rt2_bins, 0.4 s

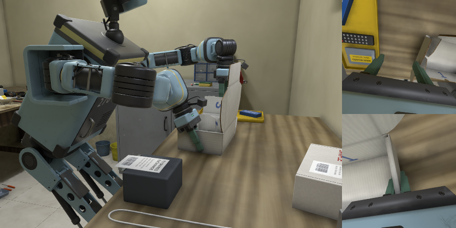R 494 -116 23, 48 -8 -87, -15 -99 1, 10. L 542 233 137, 0 0 -100, -15 -99 0, 78. Base. Camera 617 -1002 353, -24 94 -24, 97 25 0

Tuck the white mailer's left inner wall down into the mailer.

0 128 128 128 128 128 128 234 120 76 139 128 128 128 74 128 128 128
